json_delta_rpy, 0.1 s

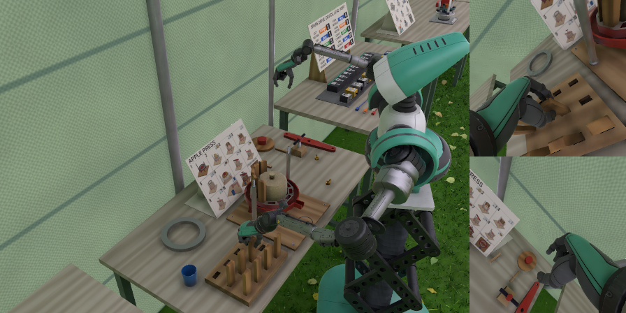R 491 -535 393, 0 0 -100, 99 -14 0, 27, tips 16 18 124, 15 77 125, 6 43 74, -10 40 66, -21 39 59. L 502 236 103, 0 0 -100, -93 38 0, 18, tips 15 -29 124, 24 -62 126, 6 -63 125, -10 -40 66, -22 -39 59. Base. Camera 257 1374 1309, 21 -80 -57, -97 -22 -4

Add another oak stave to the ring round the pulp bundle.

{"right": {"grip": 0.28}, "left": {"grip": 0.10, "thumb": {"thumb_x": 0.0, "thumb_y": -1.4, "thumb_z": -0.8}, "index": {"index_x": 0.1, "index_y": 1.7, "index_z": 0.1}, "middle": {"middle_x": 0.0, "middle_y": 1.2, "middle_z": 0.1}}}
